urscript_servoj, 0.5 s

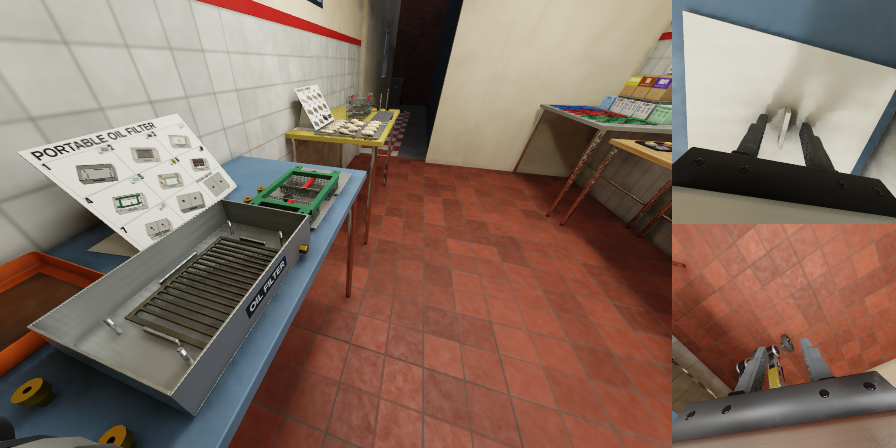R joints 108 77 -94 109 -82 101 -130, 380 -373 145, 0 0 -100, -29 -96 0, 46. L joints 95 133 -95 38 -96 86 -94, -200 736 22, -8 -1 -100, -2 100 0, 46. Torso joints 414. Base. Head 19 36. Camera 123 29 404, 77 26 -58, 32 -95 0
servoj([1.8845, 1.3515, -1.6402, 1.9072, -1.4292, 1.7676, -2.2759]) # right
rq_move(149) # right
servoj([1.6619, 2.3296, -1.6614, 0.6682, -1.6674, 1.5046, -1.6348]) # left
rq_move(149) # left
set_torso([0.414])
set_base([0.000, 0.000, 0.0000])
set_head([0.3306, 0.6205])

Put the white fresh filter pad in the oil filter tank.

servoj([1.6613, 2.3310, -1.6616, 0.6705, -1.6672, 1.5041, -1.6335]) # left
rq_move(245) # left
